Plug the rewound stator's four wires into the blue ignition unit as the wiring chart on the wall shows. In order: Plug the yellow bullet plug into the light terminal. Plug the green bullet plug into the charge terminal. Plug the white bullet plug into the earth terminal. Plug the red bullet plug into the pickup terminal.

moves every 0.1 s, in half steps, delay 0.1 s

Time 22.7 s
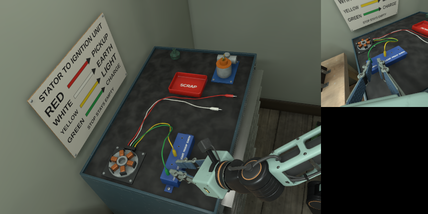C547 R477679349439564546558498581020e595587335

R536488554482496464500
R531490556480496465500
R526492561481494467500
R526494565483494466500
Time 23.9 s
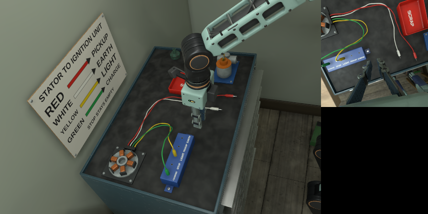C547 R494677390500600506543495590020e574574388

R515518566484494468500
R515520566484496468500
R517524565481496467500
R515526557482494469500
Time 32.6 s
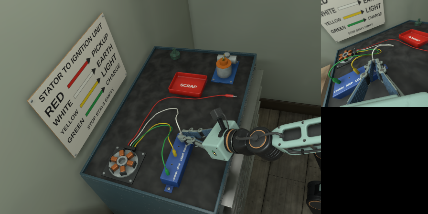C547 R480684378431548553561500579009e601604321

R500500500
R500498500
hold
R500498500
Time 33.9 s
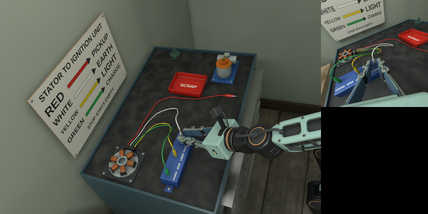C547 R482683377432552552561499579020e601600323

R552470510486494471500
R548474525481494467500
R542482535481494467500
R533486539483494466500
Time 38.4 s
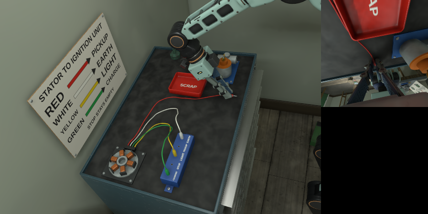C547 R521694426548587484532500595010e561591413

hold
hold
hold
R500492496503500505500
R498480492505502511500
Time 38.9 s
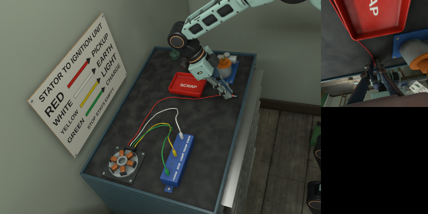C547 R521693426546587485532500595009e562590413

R494460483510504520500
R488448472514506529500
R482448460516506532500
R477454454518506531500
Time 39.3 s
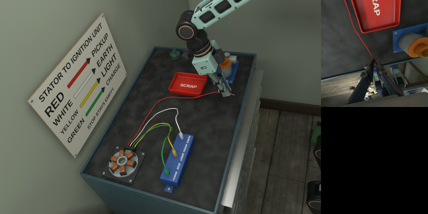C547 R518684420528596492536497593009e574575406

R472462449518506531500
R471468447516506532500
R469472444516506532500
R467474443516506532500
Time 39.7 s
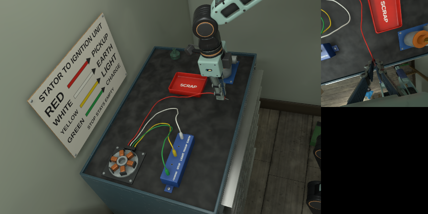C547 R513677410507600503540494591009e583566398

R465478444516506532500
R465482444516506532500
R465486444518506531500
R465490444518506531500
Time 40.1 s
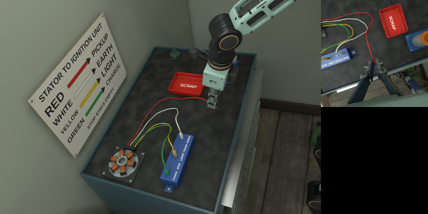C547 R505672398483597516546493589009e592561389

R465492444516506532500
R465494444517506534500
R464498446517508534500
R462500447517508534500
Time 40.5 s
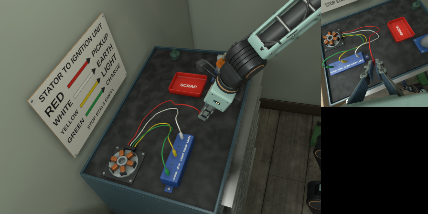C547 R497671386462588529551494586009e596560377

R461504450517506534500
R460508453517506534500e509548388
R458512456519506533500e509566377
R456514462519506533500
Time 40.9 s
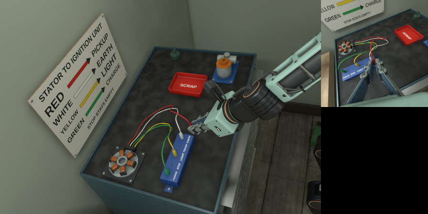C547 R487672374442569543557497582009e598571350

R457520472515506530500
R461524481514504527500
R470522495510504520500
R479518504506502512500
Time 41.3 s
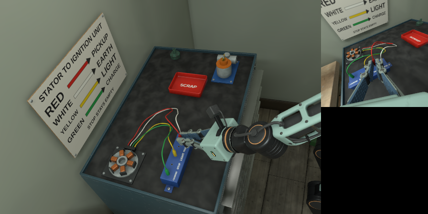C547 R480676369433554551560499580009e599585334

R490512507
R496506504501500502500
hold
hold
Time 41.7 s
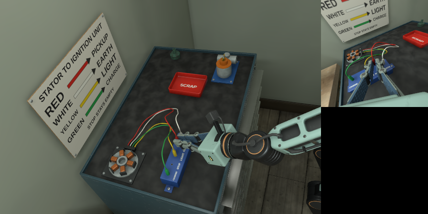C547 R478678370431550552560500580009e598593329

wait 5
R498502501
R498506501
R498508501
R500508500
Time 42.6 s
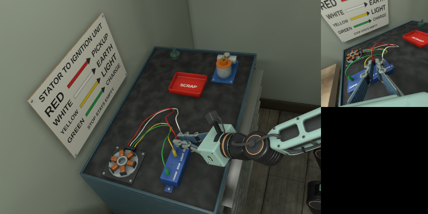C547 R477679370431550552561500580009e598594328

R500510500
R500512500
R498512501
R500510500
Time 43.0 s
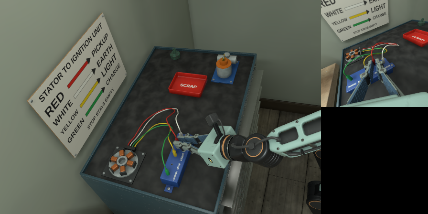C547 R477681370431550552561500580009e597596327

R500512500
R500516500
R500518500
R500516500
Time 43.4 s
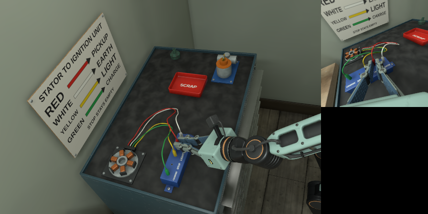C547 R477683370431549553561500580009e597598326

R500518500
R500522500
R500522500
R500516500
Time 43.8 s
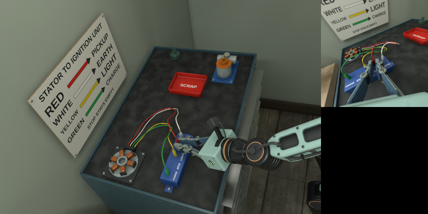C547 R477684370430549553561501580009e597599325

hold
hold
R500508500
R500502500
R498500501
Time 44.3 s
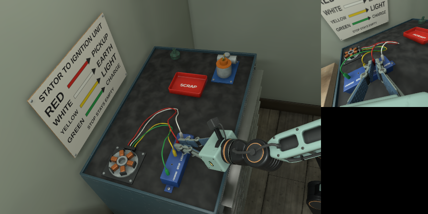C547 R477685370430549553561501580009e597599325

R498498501
hold
hold
R500500500500500500511
